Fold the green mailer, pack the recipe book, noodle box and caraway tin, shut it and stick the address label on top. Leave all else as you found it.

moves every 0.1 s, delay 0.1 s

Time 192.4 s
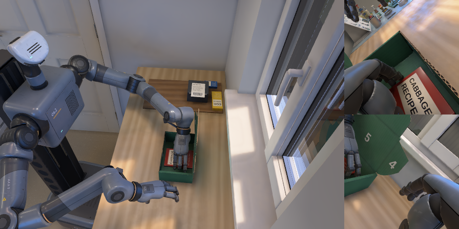C548 R481733356525597506594474522093t517492623i529601625m506602624r482602621e362712324 L499764418500600500512500599096t517514621i529398625m506397624r480371610e445723506

Lt500503499i501493497r500503501
Lt500500499i500497498r501508504
Lt500498501i500501501r501511506
Li500501501r501511505
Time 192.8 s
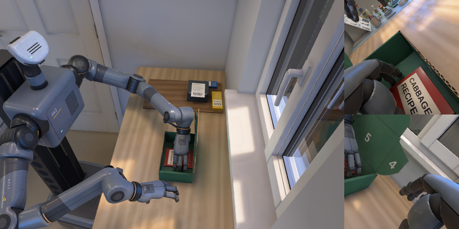C548 R481733356525597506594474522093t517492623i529601625m506602624r482602621e362712324 L499764418500600500511500599096t517517620i529391622m506391623r480373611e445723506

Lr501508504
Lt500499500r501506504
Lr501505503
Lr501505503
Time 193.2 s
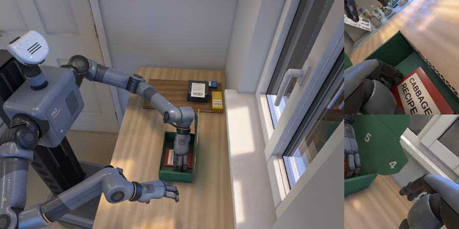C548 R481733356525597506594474522093t517492623i529601625m506602624r482602621e362712324 L499764418500600500511500599096t517516621i529392623m506391623r481385617e445723506

L499485500t500494502i499507502m500506501r500505502
L497459500t500489503i499513502m500511501r501509502
L495442505500499500500m500511501r501512502
L495440513500497500500m500506500r501510501
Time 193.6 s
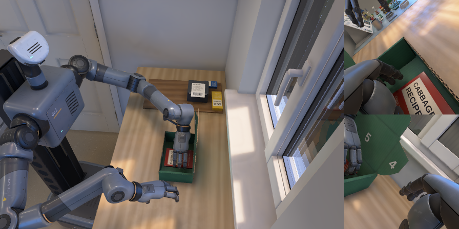C548 R481733356525597506594474522093t517492623i529601625m506602624r482602621e362712324 L499756418500600500511500599096t517510622i529399625m506396624r482392620e446721507

L497454528500494500500i500502500m500505500r501506500
L501473547499490501500t500496500r500505500
L502490560499487502500t500495501i500503501m500501501
L503497564499485501500t500499500i500501500m500501500
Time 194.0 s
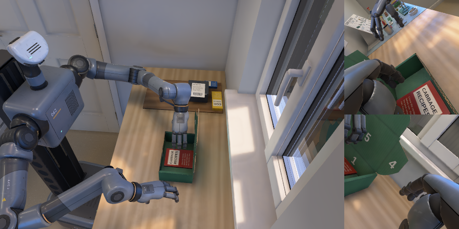C548 R481733356525597506594474522093t517492623i529601625m506602624r482602621e362712324 L498736430500600500502500600082t517503624i528405625m506404624r483403621e446716518

L504500564499485501500t500498500i500502500m500502500
L505501564500484501500t500493501i500504500m500504500
L511501561500482501500t500500499i500499500m500501500e474494539
L520500559499478501500t500502499m500499500
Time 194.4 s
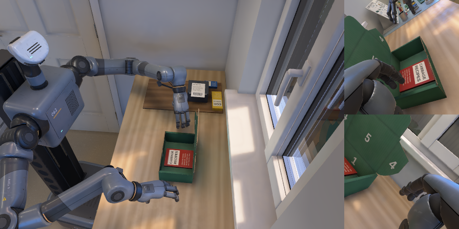C548 R481733357525597506594474522093t517492623i529601625m506602624r482602621e362712324 L500735459500600498479501598075t517499624i528408625m506406625r483405621e435717539

L528499557499474501500
L535500553499471501500
L542500546499470501500
L547500539499469501500
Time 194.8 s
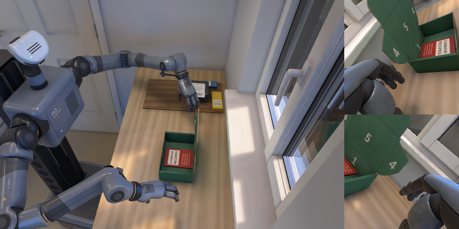C548 R481732357525597506594474522093t517492623i529601625m506602624r482602621e362712324 L511735483499600496443503582078t517501623i528406625m506405625r483405621e427714549

L552500532500468500500
L555501526500468500500
L556501523499468500500
L557502522499468500500
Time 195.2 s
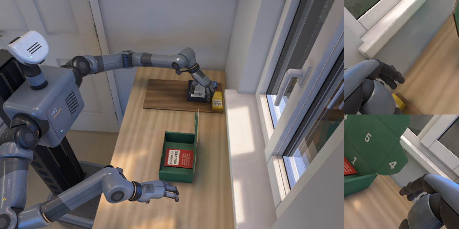C548 R481733357525597506594474522093t517492623i529601625m506602624r482602621e362712324 L534735498499600494412502547078t517501623i528406625m506405625r483405621e433712544

L547505518500474499500
L530509510501484499500
L514509504501492499500
L505504500
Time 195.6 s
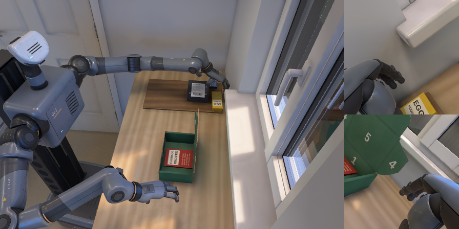C548 R481733356525597506594474522093t517492623i529601625m506602624r482602621e362712324 L553738506500600493401501511079t517501623i528406625m506405625r483405621e443709531

L501501499500499499500
hold
hold
L500513499
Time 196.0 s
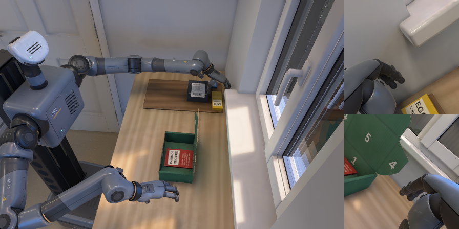C548 R481733356525597506594474522093t517492623i529601625m506602624r482602621e362712324 L555739506502600493400502508079t517501623i528406625m506405625r483405621e443709530

L501526499
L501531499501501501500
L502530500
L503530504
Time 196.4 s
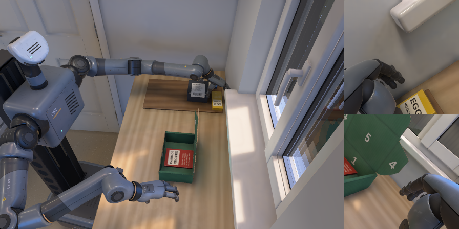C548 R481733357525597506594474522093t517492623i529601625m506602624r482602621e362712324 L555748506501600493400502508079t517501623i528406625m506405625r483405621e443713529

L503527507
L502521505
L501514502
L500507500
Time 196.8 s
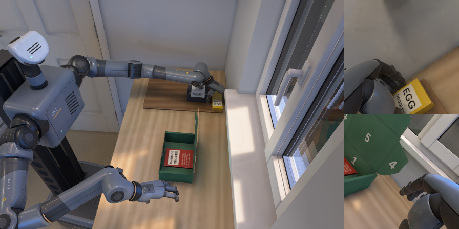C548 R481733356525597506594474522093t517492623i529601625m506602624r482602621e362712324 L556759508501600493400501509079t517501623i528406625m506405625r483405621e443716526

hold
hold
Lt500496500i500502500m500503500r500503500
Lt500493500i500504500m500505500r500505500
Lm500505500r500505500
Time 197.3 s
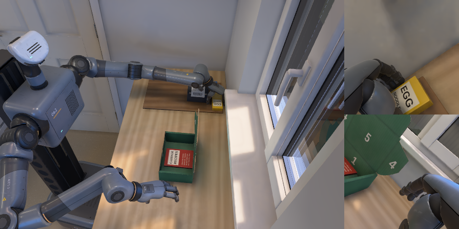C548 R481733356525597506594474522093t517492623i529601625m506602624r482602621e362712324 L556761508501600494400501509077t517500623i528406625m506406625r483406621e443716526

Lt500494500i500504500m500505500r500505500
Lt500494500i500504500m500505500r500505500
Lt500494500i500504500m500505500r500505500
Lt500495500i500504500m500505500r500505500
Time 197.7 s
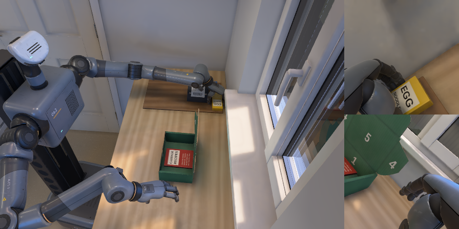C548 R481733356525597506594474522093t517492623i529601625m506602624r482602621e362712324 L556761508501600494400501509064t517493623i527411625m506412625r484412621e443716526

Lt500496500i500504500m500505500r500505500
Lt500496500i500504500m500505500r500505500
Lt499500500i500504500m500499500r500500501
Li500505500m500499500r500499500
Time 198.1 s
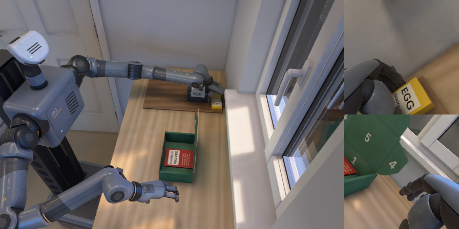C548 R481733356525597506594474522093t517492623i529601625m506602624r482602621e362712324 L556761508501600493400501509055t517489623i527417625m506417625r484418621e443716526

Li500500499m500501500r500500499
Lt501494500i500501500m500503500r500500499
Lt501490500i500503500m500504500r500501500
Lt501489499i500504500
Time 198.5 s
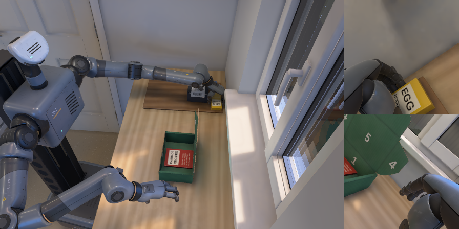C548 R481733356525597506594474522093t517492623i529601625m506602624r482602621e362712324 L556761508501600494400501509055t516490623i527417624m506417625r484417621e443716526

Li500505499m500504499
Li500506499
Li500506500r500502500
hold
L499498500
L499492500
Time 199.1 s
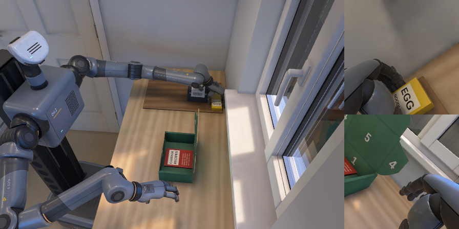C548 R481733356525597506594474522093t517492623i529601625m506602624r482602621e362712324 L556761508501600494400501509053t517488623i527418625m506418625r484417621e443716526

L500484500
L500471499
L499461499
L498456500e502482508
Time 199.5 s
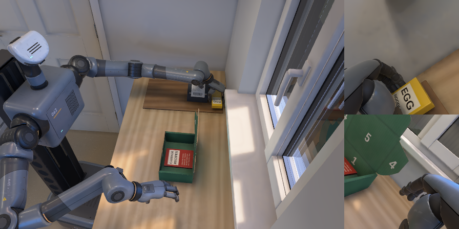C548 R481733357525597506594474522093t517492623i529601625m506602624r482602621e362712324 L556755508501600493400501509053t517488623i527418625m506418625r484417621e443714527

L497459500
L496468501
L497480501
L499490500
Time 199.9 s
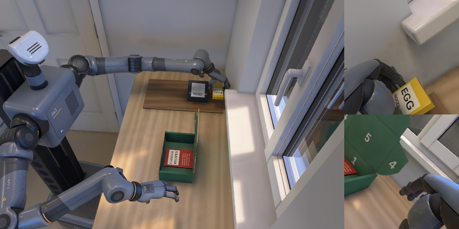C548 R481733356525597506594474522093t517492623i529601625m506602624r482602621e362712324 L555738508501600494400501509053t517488623i527418625m506418625r484417621e444708530

hold
hold
L477500489
L454500478499501500500
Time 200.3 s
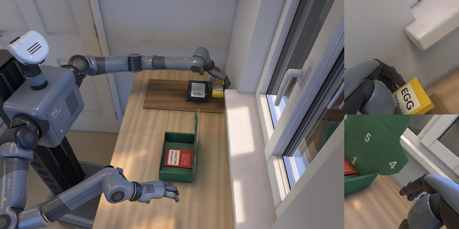C548 R481733356525597506594474522093t517492623i529601625m506602624r482602621e362712324 L555735508501600494400501509053t517488623i527418625m506418625r484417621e444707530

L443500475
L442499473
L444501470500501501500
L447502467500502501500
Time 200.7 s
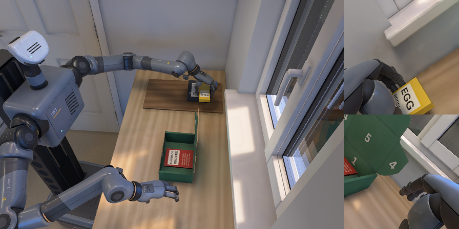C548 R481732357525597506594474522093t517492623i529601625m506602624r482602621e362712324 L533735498502600493400503509053t517488623i527418625m506418625r484417621e432715545

L451501462e487507509
L455500456e496505501
L461499451499501501500
L467500447
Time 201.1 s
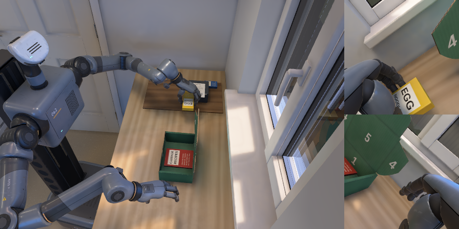C548 R481732357525597506594474522093t517492623i529601625m506602624r482602621e362712324 L509735479502600493401503510053t517488623i527418625m506418625r484417621e426719548

L476500443500501501500
L484499441
L490499438
L494500438t502490500
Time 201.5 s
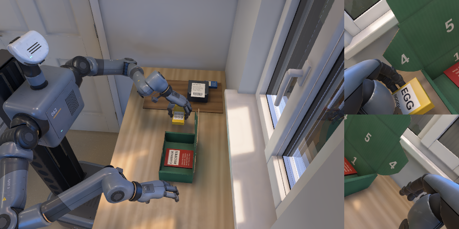C548 R481733357525597506594474522093t517492623i529601625m506602624r482602621e362712324 L500735458501600493401502511053t517488623i527418625m506418625r484417621e433722538

L496499438500501500500e524497453
L496499438e521494452
L497500439e517494449
L498502442e512495451
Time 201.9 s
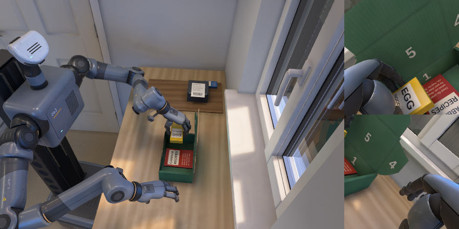C548 R481733356525597506594474522093t517492623i529601625m506602624r482602621e362712324 L497735430501600493401502512053t518488624i527418625m506418625r484418621e444721517

L501507458e506497466
L504512478
L504509494t500491499i500505500
L502503500
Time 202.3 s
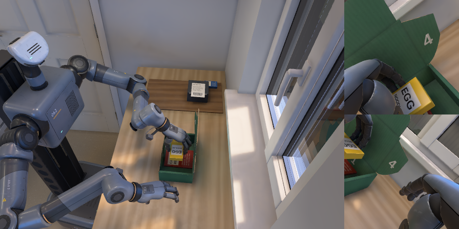C548 R481733356525597506594474522093t517492623i529601625m506602624r482602621e362712324 L497738411501600493401501512053t518488624i527418625m506418625r484418621e447720501

hold
hold
L500510499
L499520499500501500500
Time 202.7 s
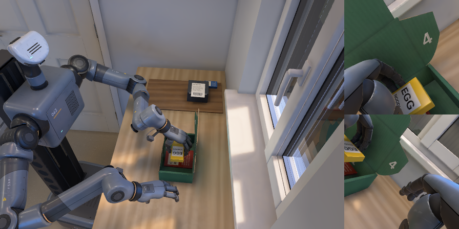C548 R481733356525597506594474522093t517492623i529601625m506602624r482602621e362712324 L498739411501600493401502512053t518488624i527418625m506418625r484418621e447720501

L499525500
L500525500
L500525500
L499523500
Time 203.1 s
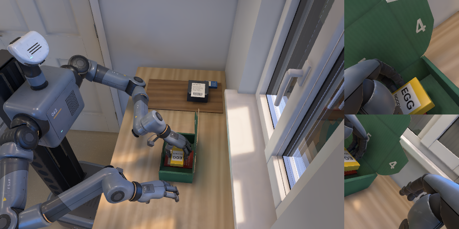C548 R481733356525597506594474522093t517492623i529601625m506602624r482602621e362712324 L498751411501600493401502513053t518488624i527418625m506418625r484418621e444726502

L500517500t499491500
L500512501
hold
L499501500
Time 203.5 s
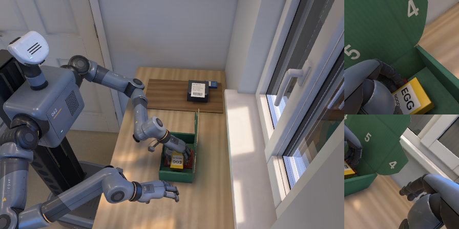C548 R481733356525597506594474522093t517492623i529601625m506602624r482602621e362712324 L498757411501600493401502513053t517488624i527418625m506418625r484418621e443728502

hold
hold
L500500500
L500502500
L500503500
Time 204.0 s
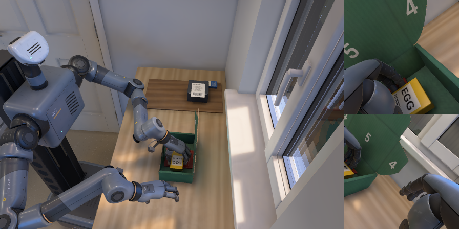C548 R481733356525597506594474522093t517492623i529601625m506602624r482602621e362712324 L498758411501600493401502513053t517488624i527418625m506418625r484418621e443728502

L500504500
L500504500
L500504501t501490499m500503500
L500505501e500499502
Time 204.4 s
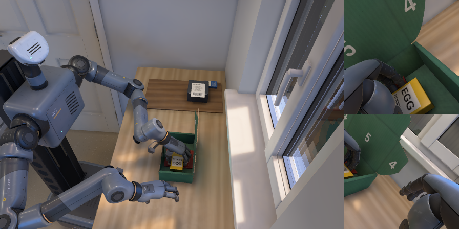C548 R481733356525597506594474522093t517492623i529601625m506602624r482602621e362712324 L498759411501600493401502513053t517488624i527418625m506418625r484418621e442729502

L500499500
hold
L500500500
hold
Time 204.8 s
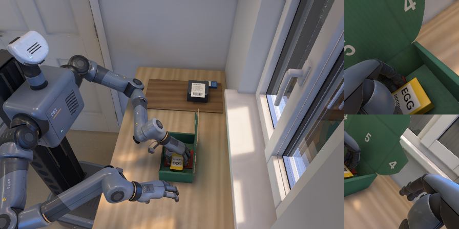C548 R481733356525597506594474522093t517492623i529601625m506602624r482602621e362712324 L498760411501600493401502513053t517488624i527418625m506418625r484417621e443728502

hold
hold
Lt501492500i500504500
Lt500497500i500502500m500501500r500501500
Lt500501500i500499500m500499500r500499500
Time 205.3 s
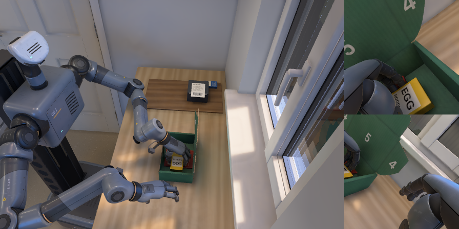C548 R481733356525597506594474522093t517492623i529601625m506602624r482602621e362712324 L498760411501600493401502513055t517489624i527418625m506417625r484417621e443728502

Lt500501500
Lt500501500i500498500m500498500r500498500
Lt500502500i500498500m500497500r500497500
Lt500505500i500495500m500495500r500495500
Lt500505500
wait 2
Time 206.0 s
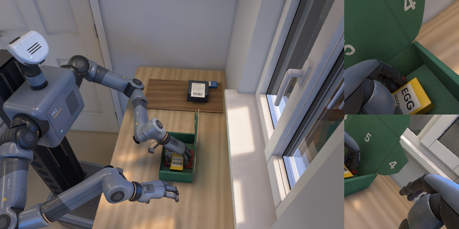C548 R481733356525597506594474522093t517492623i529601625m506602624r482602621e362712324 L498760411501600493401502513066t517494624i527412625m506412625r484412621e443728502

hold
hold
L498474500t500506500i501495500m500494500r499494500
L496450503t500511500i501489500m500489500r499489500
L495444513t500515498i501486499m500484499r499488500
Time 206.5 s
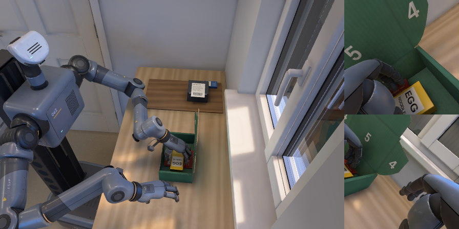C548 R481733356525597506594474522093t517492623i529601625m506602624r482602621e362712324 L497752411501600492401502513072t517498624i528409625m506408625r483408621e443727502

L497453526t500512498i501489499m500488500r499488500
L500471542500500500500i501493498
L502488555i500497499m500497500
L503497560
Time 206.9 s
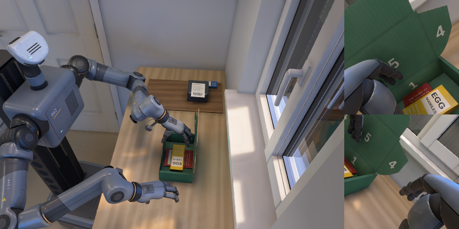C548 R481733356525597506594474522093t517492623i529601625m506602624r482602621e362712324 L497736425501600492401502513096t517512622i529395624m506394625r482395621e445722510

L503499560500500500500
L503500559e478499549
L504501559
L509500559
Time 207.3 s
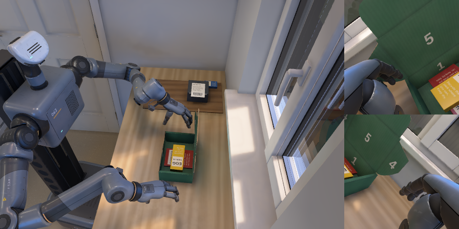C548 R481733356525597506594474522093t517492623i529601625m506602624r482602621e362712324 L498735451502600492401503513096t517512622i529394623m506393625r482394621e437724531

L514500557500499499500
L522500554
L529500552
L533500549501500499500
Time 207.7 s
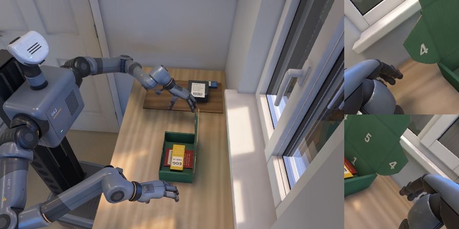C548 R481732357525597506594474522093t517492623i529601625m506602624r482602621e362712324 L506735476503600492401504512096t517512622i529394623m506393625r482394621e426721547

L534500549
L533500550
L531499551500499499500
L530500551
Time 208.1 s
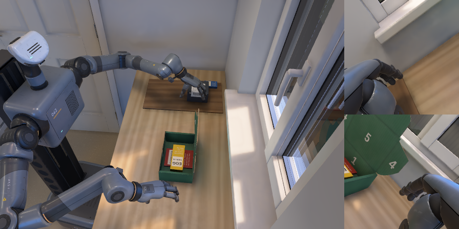C548 R481733356525597506594474522093t517492623i529601625m506602624r482602621e362712324 L521735498503600492401504513096t517512622i529394623m506393625r482394621e424718552

L529500552
L529500552500500498500e505489501
L529500552
L529500552
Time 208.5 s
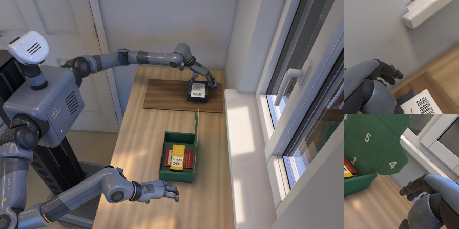C548 R481733356525597506594474522093t517492623i529601625m506602624r482602621e362712324 L535736520505600492401506513096t517512622i529394623m506393625r482394621e425714552

L529500552501499499500
L529501551
L528502548501499499500
L520506535
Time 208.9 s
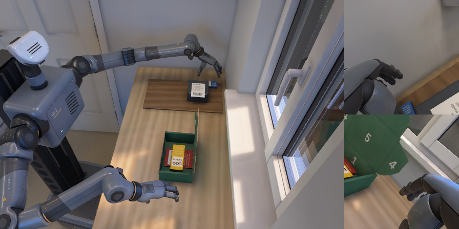C548 R481733357525597506594474522093t517492623i529601625m506602624r482602621e362712324 L548736543505600492401506512096t517512622i529394623m506393625r482394621e433709547

L511510519
L504508507501500499500
hold
L500500500
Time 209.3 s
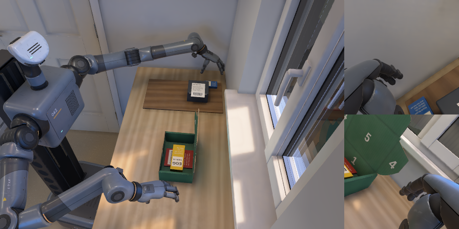C548 R481733356525597506594474522093t517492623i529601625m506602624r482602621e362712324 L552740550506600492401507512096t517512622i529394623m506393625r482394621e439704539

hold
L500501499
L500511499
L501522499
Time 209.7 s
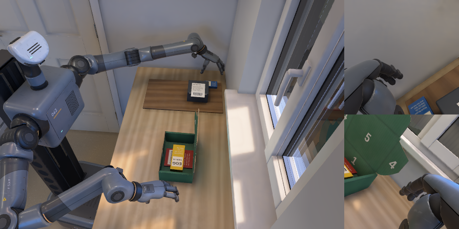C548 R481733356525597506594474522093t517492623i529601625m506602624r482602621e362712324 L552740550506600492401507512096t517512622i529394623m506393625r482394621e439705540

L501528499
L500529499
L500529499
L500527498
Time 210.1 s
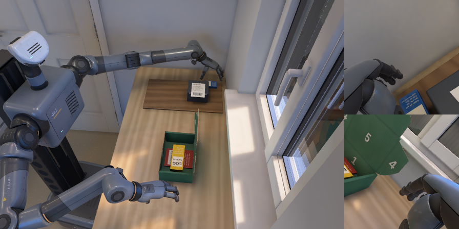C548 R481733356525597506594474522093t517492623i529601625m506602624r482602621e362712324 L552752550506600492401507512096t517512622i529394623m506393625r482394621e439709538

L500521499
L500515499
L500507499
hold
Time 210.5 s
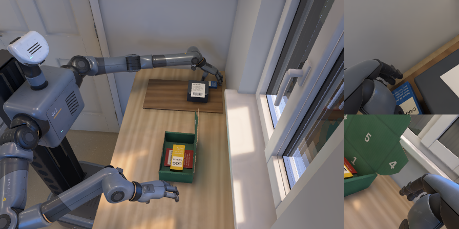C548 R481733356525597506594474522093t517492623i529601625m506602624r482602621e362712324 L552761549506600492401507512096t517512622i529394623m506393625r482394621e440712536

L500499500
hold
Lt500499500m500502500r500502500
Lt500496501i500502501m500505500r500504500
Lt500497501r500504500
Lt500495501i500503501m500505500r500504500
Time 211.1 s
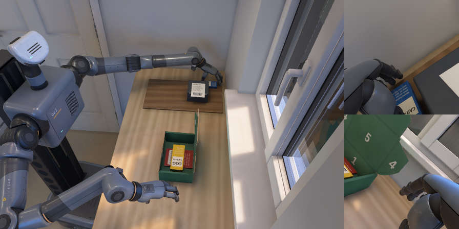C548 R481733356525597506594474522093t517492623i529601625m506602624r482602621e362712324 L552761549506600492401507512096t517511622i529394623m506395625r482396621e440712536

Lt500492501i500503501m500505500r500504500
Li499506501m500505500r500504500
Lt500495500m500505500r500504500
Lt500496500i500504500m500505500r500504500
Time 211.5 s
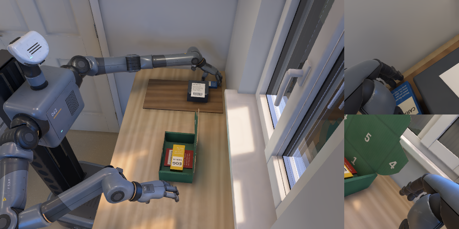C548 R481733356525597506594474522093t517492623i529601625m506602624r482602621e362712324 L552761549506600492401507512086t517503624i529399625m506402625r483401621e440712536

Lt500496500i500503499m500505500r500504500
Lt500496500m500505500r500504500
Lt500501500i500504500m500499500r500504500
Lt500501500i499505500m500499500r500504500
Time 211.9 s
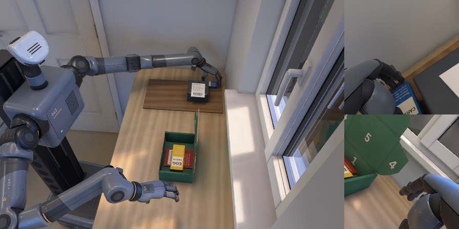C548 R481733356525597506594474522093t517492623i529601625m506602624r482602621e362712324 L552761549506600492401507512077t517499624i528405625m506406625r483407621e440712536

Li499506500r500504500
Li500501500r500505500
Lt500494501m500501500r500502500
Lt500489501i500502501m500503500
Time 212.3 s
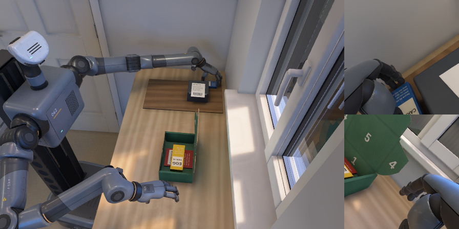C548 R481733356525597506594474522093t517492623i529601625m506602624r482602621e362712324 L552761549506600492401507512078t517501624i528408625m506405625r484411621e440712536

Lt500486501i500506501m500504500r500501500
Li499507501r500502500
Lm500504500
Lt501492500i500506500m500505500r500502500
